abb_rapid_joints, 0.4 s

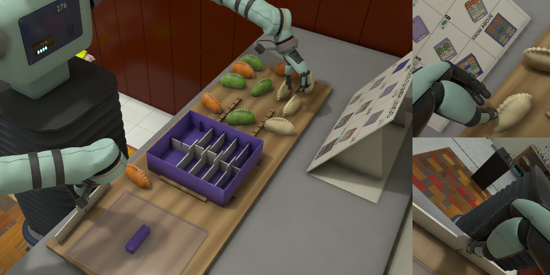R joints 64 60 -69 103 149 -123 -81, 360 -237 65, 0 0 -100, -100 0 0, 0, tips 12 30 105, 18 42 105, 3 44 105. L joints 54 66 -46 75 87 -58 26, 619 393 102, 0 0 -100, -99 14 0, 14, tips 13 -26 105, 18 -53 105, 3 -52 106. Torso joints 245. Base. Camera 928 -603 842, -38 62 -68, 85 53 1
T_ROB_R: MoveAbsJ [63.6,60.0,-68.9,103.2,149.0,-123.3,-81.1], vmax, fine, tool0;
T_ROB_R: g_MoveTo 0.0;
T_ROB_R: Set_thumb [12.4,30.4,105.0];
T_ROB_R: Set_index [17.9,41.7,105.3];
T_ROB_R: Set_middle [3.3,44.2,105.1];
T_ROB_L: MoveAbsJ [53.9,66.0,-46.0,74.5,87.4,-57.8,26.2], vmax, fine, tool0;
T_ROB_L: g_MoveTo 14.3;
T_ROB_L: Set_thumb [12.7,-25.7,105.0];
T_ROB_L: Set_index [17.7,-52.8,105.2];
T_ROB_L: Set_middle [3.0,-52.4,105.8];
Set_torso [245.4];
Set_base [0.0,0.0,0.0];

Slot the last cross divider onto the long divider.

T_ROB_R: MoveAbsJ [67.3,62.1,-69.4,105.1,153.6,-123.6,-78.3], vmax, fine, tool0;
T_ROB_R: Set_thumb [13.1,36.5,102.7];
T_ROB_R: Set_index [17.9,41.5,105.0];
T_ROB_R: Set_middle [3.4,42.9,104.4];
T_ROB_L: g_MoveTo 14.4;
T_ROB_L: Set_thumb [12.7,-26.0,105.0];
T_ROB_L: Set_index [17.7,-52.7,105.3];
T_ROB_L: Set_middle [3.0,-52.4,105.7];
Set_base [0.1,-0.1,0.0];
